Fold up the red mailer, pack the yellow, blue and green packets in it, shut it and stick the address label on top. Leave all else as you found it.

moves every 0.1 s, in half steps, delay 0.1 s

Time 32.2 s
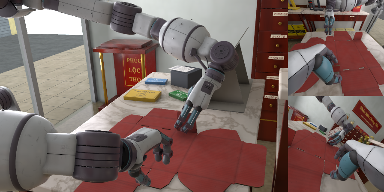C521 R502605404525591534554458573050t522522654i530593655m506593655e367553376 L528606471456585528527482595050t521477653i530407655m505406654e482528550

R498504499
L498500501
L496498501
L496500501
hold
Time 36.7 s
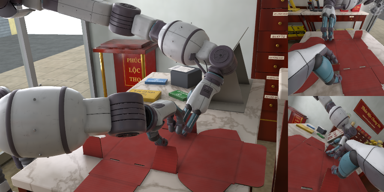C521 R513600432524591534554458573036t524536651i530593655m506593655e378554382 L527610471457586527528484595051t521477653i530407655m506406654e481529549

R510526509t498489501
R507518504t498492501
R504512499t499494500
R503506497
Rt500498500
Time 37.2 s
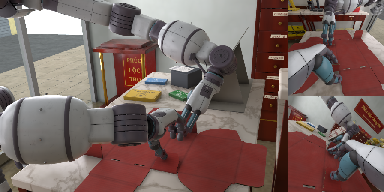C521 R514606434525591534554458573052t521520654i530593655m506593655e379557385 L527610471457586527528484595051t521477653i530407655m506406654e481529548

Rt501500500 Lm495479505
Rt500501500
R505508497t501502500
R507510496t501503500
R509510496 Lm495478504
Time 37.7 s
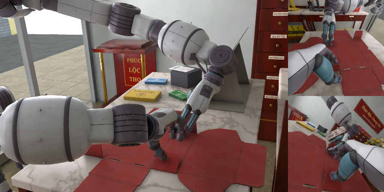C521 R514606433525591534554458573053t521520653i530593655m506593655e379557385 L527609471457586527528484595050t521477653i530407655m506407655e481529548

Rt500503500
hold
Rt500502500
R503504497
R495488480495500505500e497476481 L494506507501498498500
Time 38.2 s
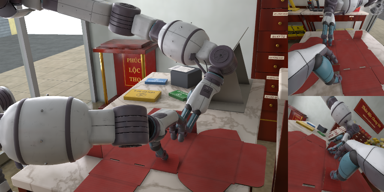C521 R515606433525591534554458573050t521523653i530593655m506593655e380557385 L527609471457586527528484595050t521477653i530407655m506407655e481529548

R484468458486500513500t500501500e494448461 L483478516495498495500m495477504
R464462463484498521500e487440455 L467470530486496492500
R438476491489496526500t500499500e481452464 L452480545478494490500m501501499
R420494513493496531500e477466471 L443492557472494488500m504516498
R415500524495496532500e478472475 L440494558468494487500m504519497
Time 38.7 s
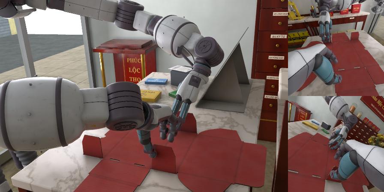C521 R504600427509597524558475578049t521523653i530593655m505593655e377546376 L520605477463592515524493597059t521477653i530407655m502389658e483528575

R413510530497494534500e481478480 L440500558468494487500m503514497
R415514531496494536500e485482486 L443504557470494490500
R415514531496494536500e487484488 L443504555470494490500
R413512530497494534500e488488491 L442502554468494487500
R412512532497496534500e488490491 L439502558468494487500
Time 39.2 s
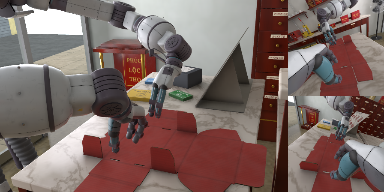C521 R479601434479596518558497581050t521523653i530593655m505593655e371540370 L504604491477596487520518596051t521477653i530407655m506406655e473530613

R412512532499496535500e491492494 L440502558468494487500
R417516531499494535500 L443508555470496488500
R427526526498494531500 L447518550472496488500
R447528519498496522500 L461522537479496492500
R477516508 L481512518
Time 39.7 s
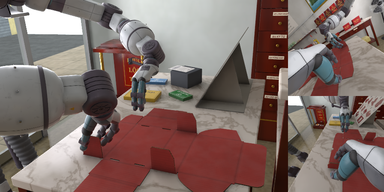C521 R456605441452587513553516583050t521523653i530593655m505593655e368538368 L490606504490592461519540590051t521477653i530407655m506406655e455533641

R496504501501500504500
L501504498
hold
R499502502
hold
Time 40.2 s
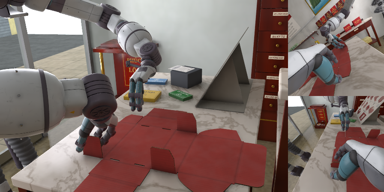C521 R455606441449585513552518583050t521523653i530593655m505593655e368539368 L489606505491591459519542589051t521477653i530407655m506406655e451534644

R497500503 L498502501498500499500
R496498505
hold
L500500500
hold
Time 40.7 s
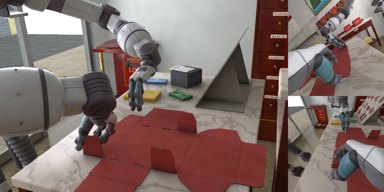C521 R454605442449585513552518583050t521523653i530593655m505593655e368539368 L489606505491591458519543588051t521477653i530407655m506406655e451535644

hold
R498514499 L498510499
R498526499 L498520499
R498532499 L498526499
R500528500 L498522499502500501500
R498522499 L494514492e508502492
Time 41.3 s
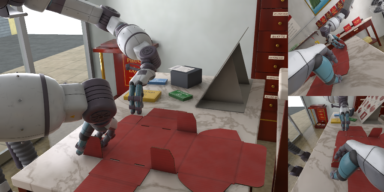C521 R454609442450585514552517584049t521523653i530593655m507591654e368541369 L488610505491591458519542588050t522477653i530407655m506406655e451537643

Re501502498 L491512481e509504488
Rm499505503 L488510474e508510488
Rm499507504 L491508473t501504501e506510487
Rm498508504 L493498479498500501500t501504501e504506493
L495490486e501502498
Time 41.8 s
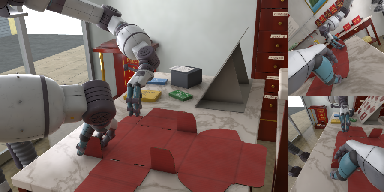C521 R454610443451586514552516584048t521523653i530593655m507589652e368541369 L486610501491591460519541589051t520478653i530407655m506406655e453536641

Rm497510505 L496484491t502499500e499498502
Rm497511505 L498476491t503497500e501492502
Rm497512505 L497472489t503495500
Rm497513505 L494466484t504493500
R497518495m497514505 L490464476t504491499
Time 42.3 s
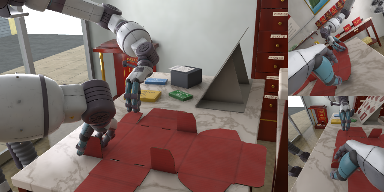C521 R454610443451586514552516584048t521523653i530593655m506589653e367541369 L485604499491591459519541589057t520484654i530407655m506406655e454534641

L492466477t505489499
Rm497515505 L506486508t505487499
Rm497516506 L521514543t505487499
Rm496517506 L522552541t502494500e482514514
L512572518t498502500e493528494
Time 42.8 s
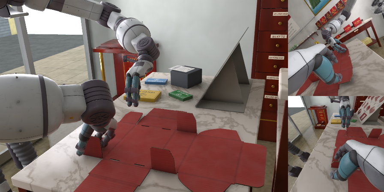C521 R454609442451586514552516584048t521523653i530593655m506590654e367541369 L487601503491591459519542589046t524473653i530407655m506406655e453532643

Rm496518505 L500556492t497505501e500526485
L494518476
Rm497520505 L493484473
Rm497521504 L492470475t499500500
L494456478
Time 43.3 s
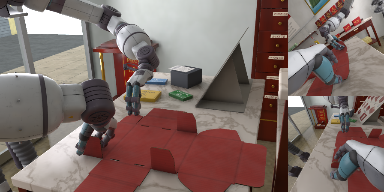C521 R454609443451586514552516584048t521523653i530593655m506590654e367540369 L486608500491591459519542589055t521482654i530407655m506406655e453536641

Rm496522504 L492452475t500493499
Rm496523504 L487454463t501490499
L482460453t501488499e521486483
Rm496524504 L478472444t502484499e524492473
L474486435t503481499e524506467
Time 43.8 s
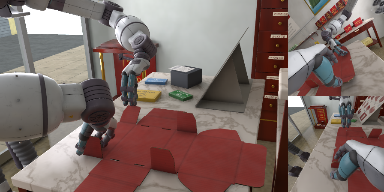C521 R454609443451586514552516584048t521523653i530593655m506590654e367540369 L482595493492591461519540589062t519489653i530407655m506406655e457531640

Rm497525504 L471506430t504478498e521522460
Rm497525504 L471530432t503479498e515534459
Rm497526504 L483544450e505540468
Rm497525504 L493544473t500504502e497534481
Rm496525504 L495544486t498508502e495530486
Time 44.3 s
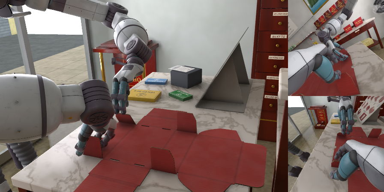C521 R454609442451586515552516584050t521523653i530593655m506593654e367540369 L476599478491591460519541589032t525459649i530407655m506406655e463534629

L497542489t497515504e497526487
L499534487t498513502
L499524487t498511501
L500514492t498508501
Rm495526505 Lt499506500
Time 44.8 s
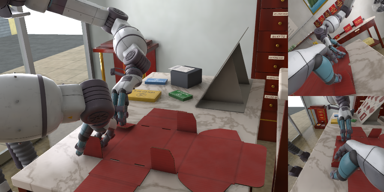C521 R454609442451586514552516584050t521523653i530593655m506593654e367540369 L474606476491591459519542589049t521476653i530407655m506406655e463539626

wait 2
Lt500501500
hold
L506504500t500499500
L509504498
Rm495527504 Lt500499500
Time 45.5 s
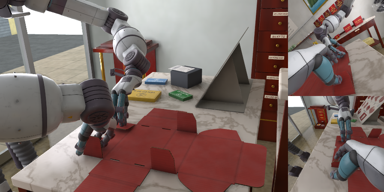C521 R454609442451586514552516584050t521523653i530593655m506593654e367540369 L475606476491591459519542589053t521480653i530407655m506406655e462539626

L505504497t501498500
hold
L504504499
R500520500498500501500t500502500i500498500m498512504 L507500504502500501500t500498500
R498506501492498490500t500505500i500495500m500499502 L520478524513502499500
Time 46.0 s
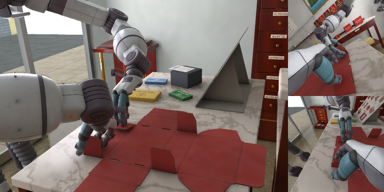C521 R454609442451586514552516584050t521523653i530593655m506593654e367540369 L475607476491591459519542589051t521478653i530407655m506406655e463540626

R495490503487494478500t500505500i500495500m500496501 L536458543523504498500t500499500
R495478503487492472500t500505500i500495500m500494500 L552466531530508504500e532440482
R493476502488494470500t500504500i500495500m500492499 L556490509532512513500t500501500e540466445
R492488500488494470500t500504500i500495500m500493499 L558506493530516519500e545488419
R492498500490492470500t500504500i500494500m500494500 L560516485532516519500
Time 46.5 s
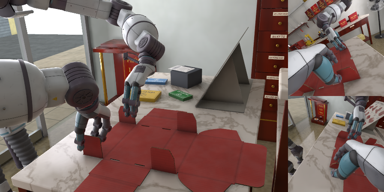C521 R454605442473596503552512585036t522529653i530586655m506586655e360536365 L486601483484597481524523594050t521477653i530407655m506406655e469528623

R494500500490492470500t500504500i500494500m500494500 L561516483532516519500
R494498500490494468500t500505500i500494500m500495500 L561512483530516519500
R489502501490494468500t500505500i500494500m500494500 L558516485530516519500
R489502503490492470500t500505500i500494500m500494500 L556518484530516519500
R491502502490492470500t500505500i500494500m500494500e461492491 L559516483530518519500e522494361
